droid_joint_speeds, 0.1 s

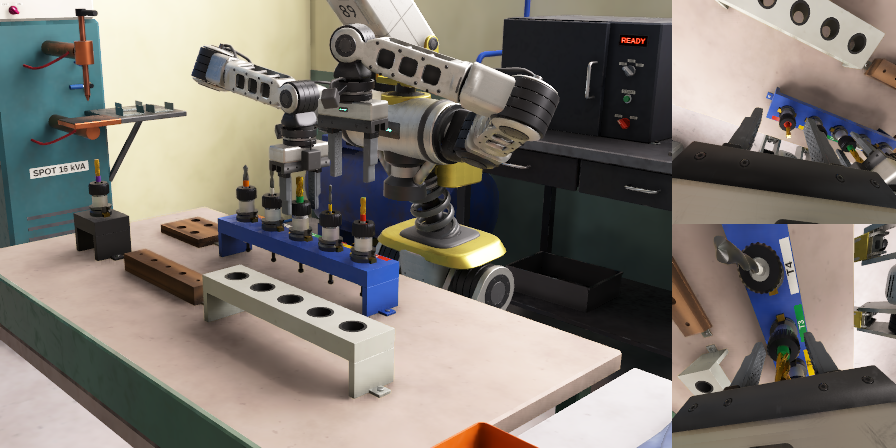R joints 113 16 -96 114 -70 82 3, 315 -1 151, 0 0 -100, -100 -2 0, 54. L joints 120 52 -89 110 -63 106 -106, 364 212 262, 0 0 -100, 21 -98 0, 58. Torso joints 347. Base. Camera 1236 1234 561, -61 -74 -28, -77 63 0

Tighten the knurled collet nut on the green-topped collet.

[-0.22, -0.01, 0.20, 0.00, -0.14, 0.21, -1.86, 0.51, 0.00, 0.00, 0.00, 0.00, 0.00, 0.00, 0.00, 0.47, 0.000, 0.000, 0.000, 0.00]
